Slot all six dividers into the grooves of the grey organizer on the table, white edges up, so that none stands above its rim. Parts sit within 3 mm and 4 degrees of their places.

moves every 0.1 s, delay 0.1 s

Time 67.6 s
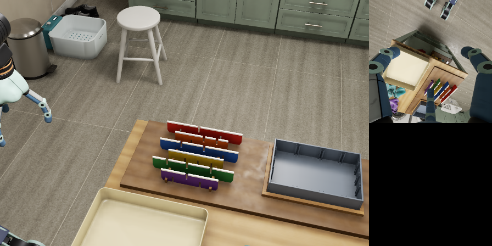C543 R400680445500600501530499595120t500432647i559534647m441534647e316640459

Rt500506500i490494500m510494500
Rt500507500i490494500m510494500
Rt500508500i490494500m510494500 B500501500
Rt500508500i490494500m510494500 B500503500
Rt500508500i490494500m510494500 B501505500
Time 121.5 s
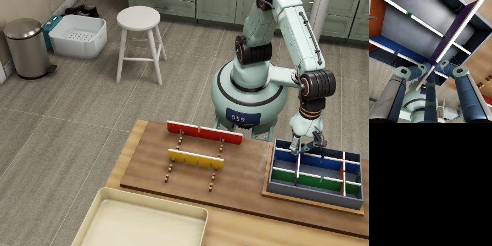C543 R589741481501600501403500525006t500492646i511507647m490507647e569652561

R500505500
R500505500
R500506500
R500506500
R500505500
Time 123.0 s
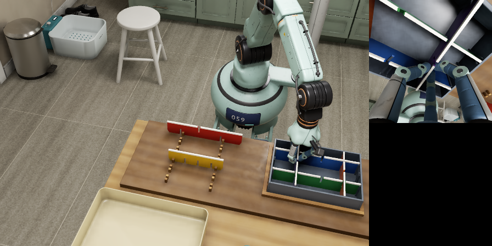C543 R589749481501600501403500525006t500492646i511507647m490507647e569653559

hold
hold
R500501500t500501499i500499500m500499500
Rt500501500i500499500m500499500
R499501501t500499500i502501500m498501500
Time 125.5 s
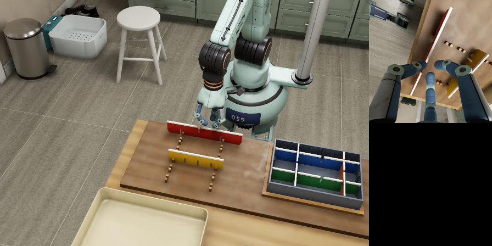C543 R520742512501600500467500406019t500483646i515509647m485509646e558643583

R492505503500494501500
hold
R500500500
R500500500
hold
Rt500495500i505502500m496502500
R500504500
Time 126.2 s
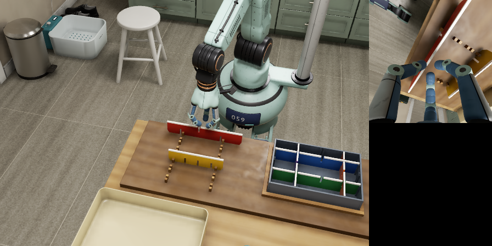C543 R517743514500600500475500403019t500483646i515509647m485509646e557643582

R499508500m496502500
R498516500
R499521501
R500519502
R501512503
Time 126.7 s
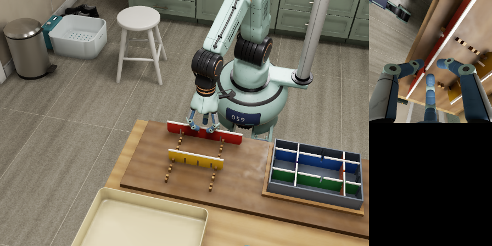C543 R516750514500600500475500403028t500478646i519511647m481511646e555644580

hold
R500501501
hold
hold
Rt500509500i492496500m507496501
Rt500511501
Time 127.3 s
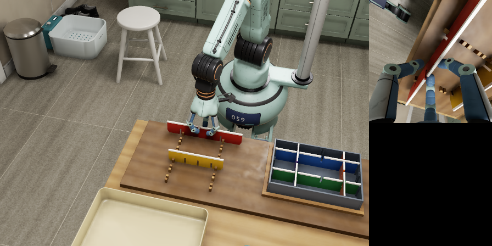C543 R516753515500600500475500403028t500478646i519511647m481511646e555644579

Rt500511500i492495500m508496500
Rt500510499m505497499
Rm503498499
Rt500508497i497498499m502498499
Rt500510496i496496498m504497499
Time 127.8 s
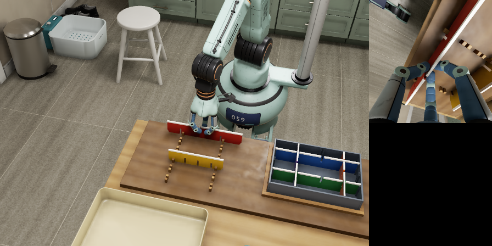C543 R516753515500600500475500403009t500491647i512508647m488508647e555644579

Rt500512494i494495497m505495498
Rt500513493i494493496m506493497
Rt500513492i493490496m507490496
Rt500513492i492488495m507488495
hold
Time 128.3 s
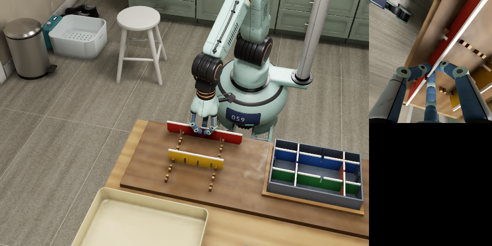C543 R516753515500600500475500403006t500493646i511508647m489508648e555644579

hold
R500497500
R500492500
R500480500
R502469500
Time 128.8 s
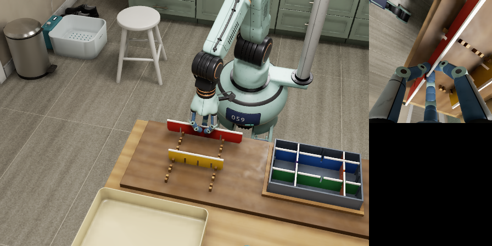C543 R516750515500600500475500403006t500492647i510507648m489507648e555644580

R506463498
R512465494500499500500
R521476489500493500500
R529487485501486500500
R534495482501475500500
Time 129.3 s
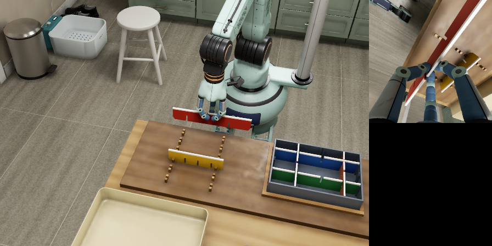C543 R523734512499600500482500402006t500492647i510507648m489507648e559642586

R536499481500466499500
R537500481500460499500
R537500481500457499500
R537500481500456499500
R536500481500456500500
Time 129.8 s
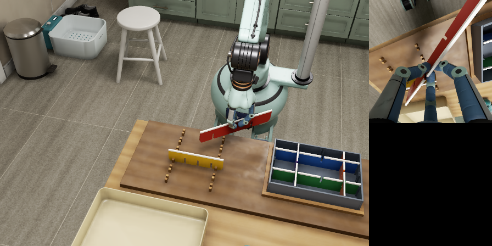C543 R543733502500600500549501413006t500492647i510507648m489507648e560643583

R537500480500456500500
R537500481500456499500
R537500481500456499500
R537500481500456499500
R537500481500456500500
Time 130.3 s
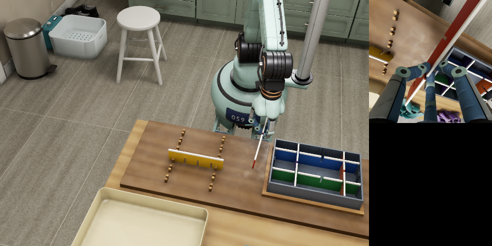C543 R564734491499600500597501477006t500492647i510507648m489507648e561645576

R537500481500456500500
R537500481500456499500
R536500481500457499500
R536500481500456499500
R537500481500456500500
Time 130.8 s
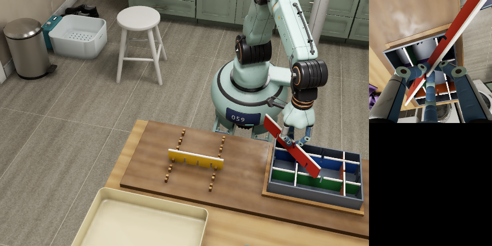C543 R584734481500600500583500556006t500492647i510507648m489507648e566649566

R535503481499459500500
R532505483500462499500
R524507487500470499500
R516508492499481500500
R508506496499491500500
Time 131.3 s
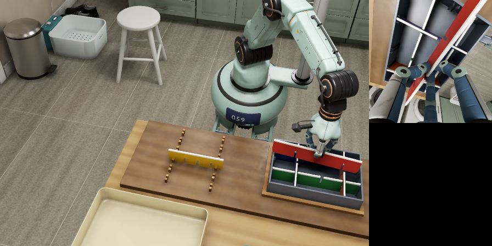C543 R600736473500600500530500595006t500492647i510507648m489507648e574656555

R503504499500496500500
hold
hold
hold
R501501500501501499500
R502502500504500497500
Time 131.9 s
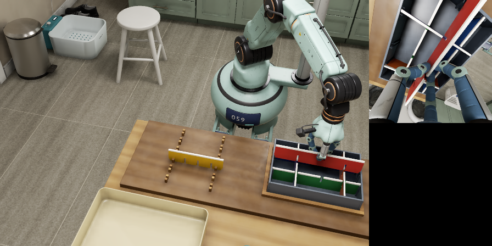C543 R602738473500600500524500597006t500492647i510507648m489507648e575657554

R502504500505500497500
R501505500
R500505500
R499505500
R500506500
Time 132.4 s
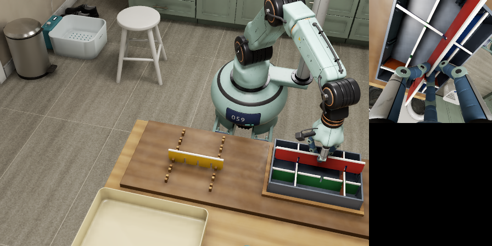C543 R603740473503600505524494597006t500492647i510507648m489507648e575659551

R500506500
R500506500
R500506500
R500506500
R500505500
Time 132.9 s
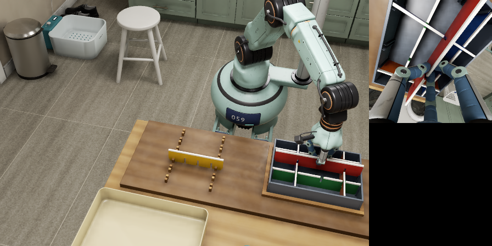C543 R603743473503600505524494597006t500492647i510507648m489507648e575659551

R500505500
R500506500
R500506500
R500505500
R500505500
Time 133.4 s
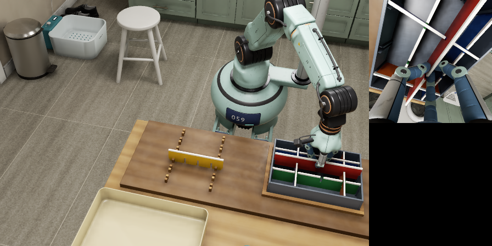C543 R603746473503600505524494597006t500492647i510507648m489507648e575660550

R500505500
R500506500
R500506500
R500505500
R500505500
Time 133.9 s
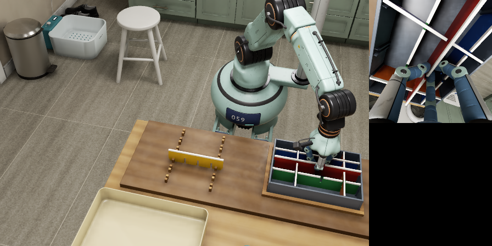C543 R603749473503600505525494597006t500492647i510507648m489507648e575660549

R500505500
hold
hold
hold
R500500501t500501499i500499499m500500499
R500501501t500501500i500499500m501500500
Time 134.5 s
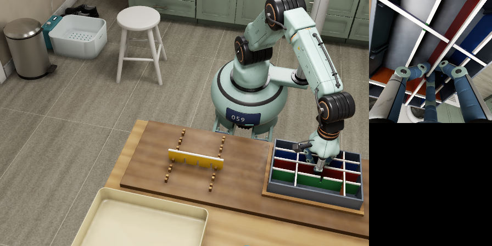C543 R603751473503600505525494597006t500492647i510507648m489507648e575661549

R500501502t500499500i502501500m498501500
R501500502t500497500i503501500m497501500
R501496502t500492499i507503499m493503499
R500492501t500492498i505502499m495502499
R499483500t500493499m497501500
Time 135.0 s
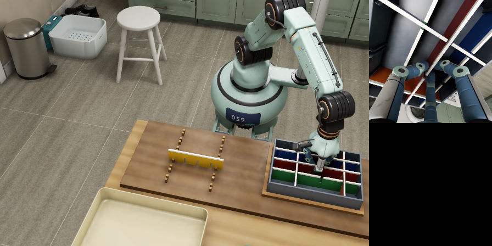C543 R603751474503600505525494597014t500487647i513508647m487508647e575660550

R498475500500501500500t500498500i501500500
R493474501498507501500i499499500m501499500
R486479503497514502500
R474487504497524503500
R464495505498533502500
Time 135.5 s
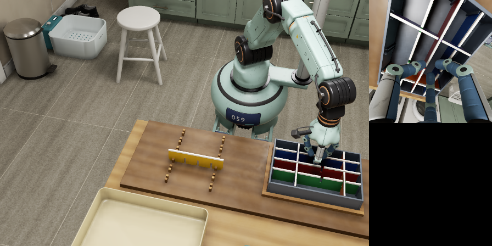C543 R600740474502600502535497594021t500482646i516509647m484509647e573657554

R458499505499539501500
R455500506500542500500
R455500506500543500500
R455500505500542501500
R454500505500542501500
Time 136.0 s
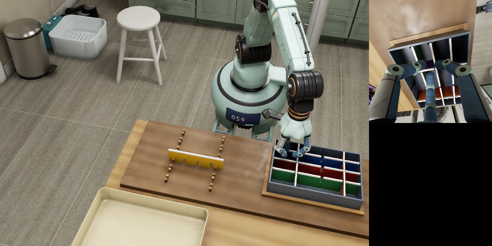C543 R577738476501600500588499548020t500482646i515509647m484509647e566652560

R455500506500543500500
R455500506500543500500
R455500506500542501500
R455500505500542501500
R455500505500543500500
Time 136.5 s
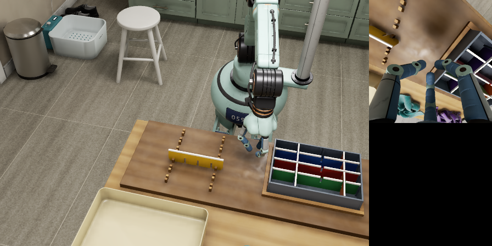C543 R552738479500600500595500470020t500482646i515509647m484509647e559651563

R455500505500543500500
R455500506500542501500
R455500506500542501500
R455501505500543500500
R456504505500542500500
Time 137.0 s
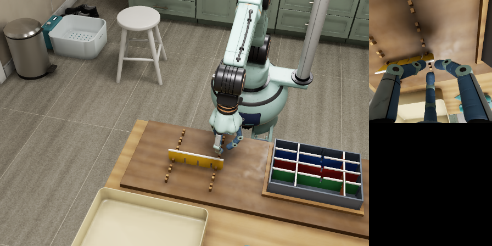C543 R527738482500600500544500410020t500482646i515509647m484509647e553652563

R457507505500540501500
R465509504500532501500
R475510503500524500500
R486508502500514500500
R494505501500506501500
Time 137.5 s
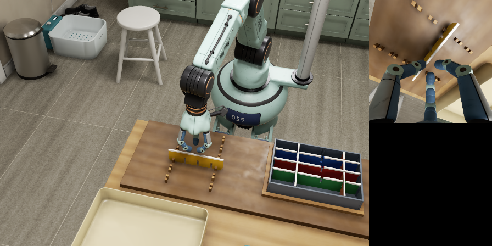C543 R507742484501600500481500402020t500482646i515509647m484509647e545656559

hold
hold
hold
R500503499t500496500i504502500m496502500
R500508500
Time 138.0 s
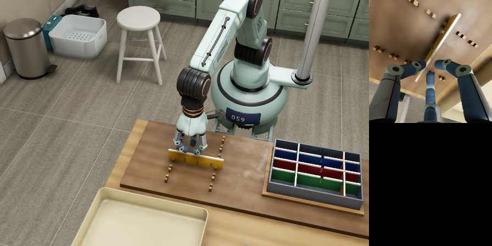C543 R506743484500600500475500403020t500482646i515509647m484509647e545656559

R499516500i504502500
R499521501
R500517502
R501510503
R501504502499500500500
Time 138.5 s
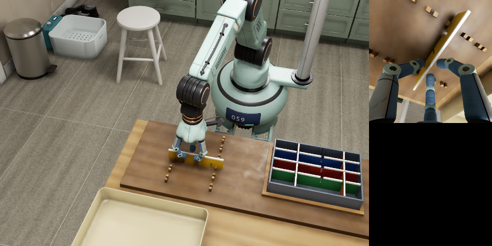C543 R505751485500600500475500403028t500478646i519511647m481511647e544657557

hold
hold
hold
Rt500511501i492496500m508496500
hold
Rt500512500i492496500m509495500
